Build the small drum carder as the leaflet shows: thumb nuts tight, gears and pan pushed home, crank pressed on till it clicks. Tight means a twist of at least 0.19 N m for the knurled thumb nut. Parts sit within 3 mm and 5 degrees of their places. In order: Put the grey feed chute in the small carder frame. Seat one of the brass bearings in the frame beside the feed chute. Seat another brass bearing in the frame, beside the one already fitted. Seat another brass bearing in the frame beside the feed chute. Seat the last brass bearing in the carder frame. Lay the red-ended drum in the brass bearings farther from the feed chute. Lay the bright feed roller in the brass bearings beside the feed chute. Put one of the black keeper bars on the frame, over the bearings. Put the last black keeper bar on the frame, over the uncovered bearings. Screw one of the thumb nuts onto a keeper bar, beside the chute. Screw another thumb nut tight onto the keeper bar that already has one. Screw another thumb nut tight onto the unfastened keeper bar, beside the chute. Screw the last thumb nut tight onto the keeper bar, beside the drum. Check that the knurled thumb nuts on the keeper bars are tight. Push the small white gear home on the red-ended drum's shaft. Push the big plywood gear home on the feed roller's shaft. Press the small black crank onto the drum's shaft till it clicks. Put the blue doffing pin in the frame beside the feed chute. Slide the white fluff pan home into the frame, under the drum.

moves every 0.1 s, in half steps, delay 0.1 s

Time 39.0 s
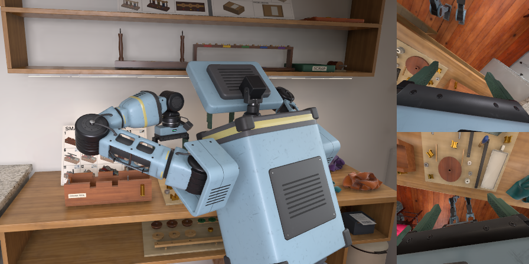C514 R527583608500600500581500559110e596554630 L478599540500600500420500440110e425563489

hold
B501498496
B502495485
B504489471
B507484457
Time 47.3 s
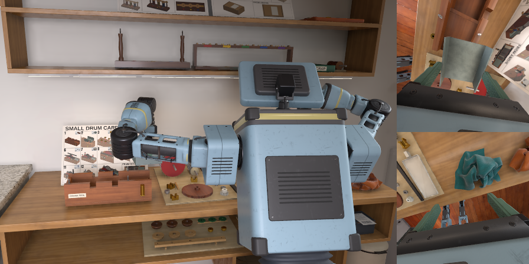C514 R623598627500600500599500512110e696563609 L443615613500600501466499594097e436584543

L448522448500520502500
L469522466500516500500
L487516483
L495510495
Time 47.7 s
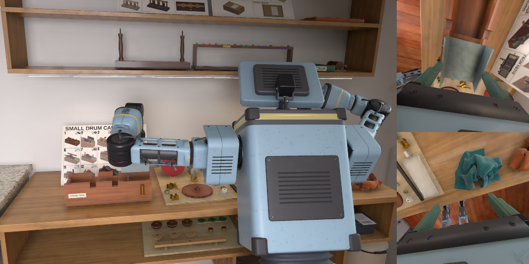C514 R623598627500600500599500512110e696563609 L433620603500600500479500598097e436587530

hold
L500502502
hold
L502500500
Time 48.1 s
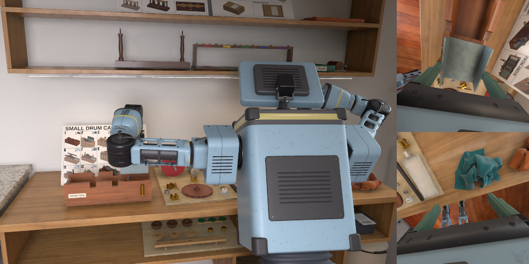C514 R623598627500600500599500512110e696563609 L432622603500600500478500598097e436587529

hold
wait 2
L502500500
L507502497
L507504497
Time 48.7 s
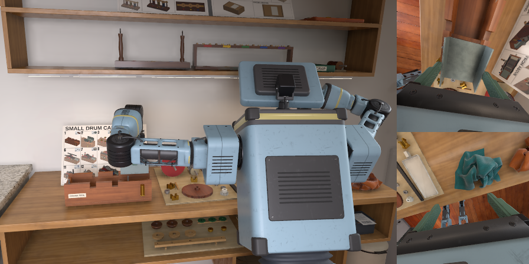C514 R623598627500600500599500512110e696563609 L433622603500600500478500598097e436587529

L504506499
L502508500
L500510500
L500510500
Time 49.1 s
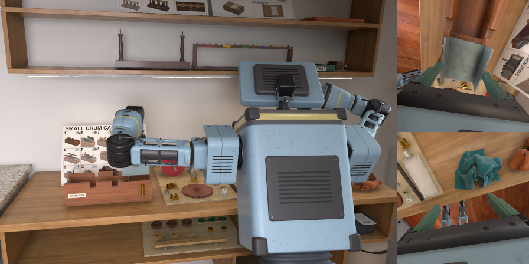C514 R623598627500600500599500512110e696563609 L434623603500600500478500598097e436588528

L500510498
L500510498
L500510500
L500510500
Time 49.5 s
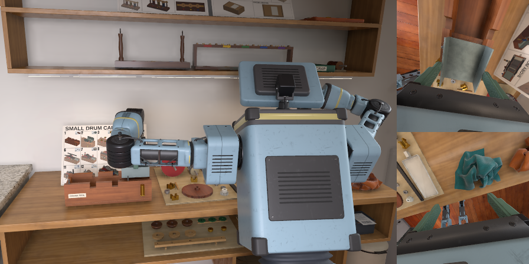C514 R623598627500600500599500512110e696563609 L434626602500600500478500598097e436588528

L500510500
L500510500
L500508500
L500508498
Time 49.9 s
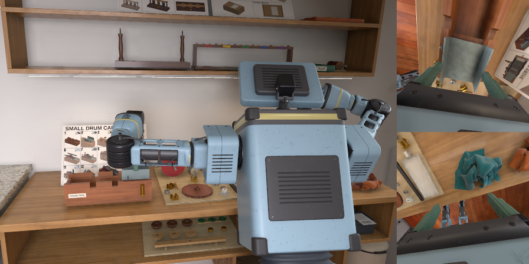C514 R623598627500600500599500512110e696563609 L434628603500600500478500598097e436588527

L500510498
L500510500
L502510502
L502510500
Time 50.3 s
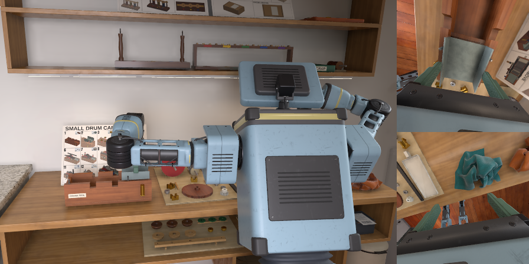C514 R623598627500600500599500512110e696563609 L434631602500600500478500598097e436588527

L500510500
L500508500
L500510500
L500510500
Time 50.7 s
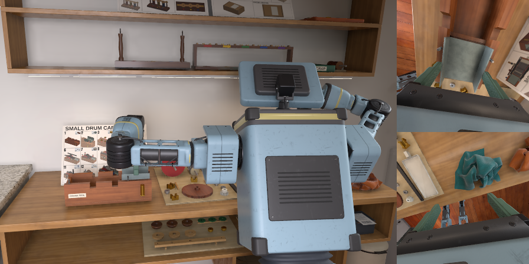C514 R623598627500600500599500512110e696563609 L434633603500600500478500598097e436588527

L500510498
L500510500
L500510500
L500508500
